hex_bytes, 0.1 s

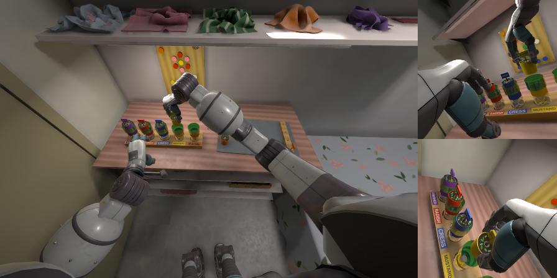R -184 529 557, 0 100 0, -67 0 74, 45, tips 21 24 153, 34 90 154, 9 91 154. L -283 553 354, -9 83 56, 37 54 -75, 80, tips 21 -8 153, 33 -107 154, 9 -108 155. Base. Head -8 53. Camera 745, 0 80 61, 100 0 0

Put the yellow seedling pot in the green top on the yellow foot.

805801809800800800BE4800800800800800800800800800800800800800800800540800800800800800800800800800800800800800800
